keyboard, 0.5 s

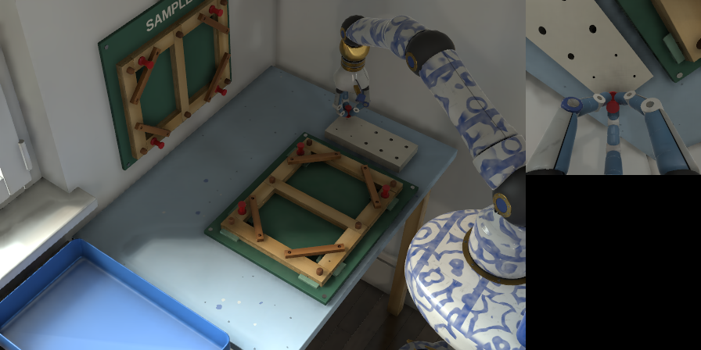R 221 1305 1476, 0 100 0, -94 0 34, 6, tips 0 -12 146, 9 5 146, -9 5 146. Base. Camera 1352, 0 72 69, 100 0 0

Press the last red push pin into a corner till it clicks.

> a18 r17 s112 q12 z2 thumb 0 4 -3 index -5 -3 -5 middle 5 -3 -5
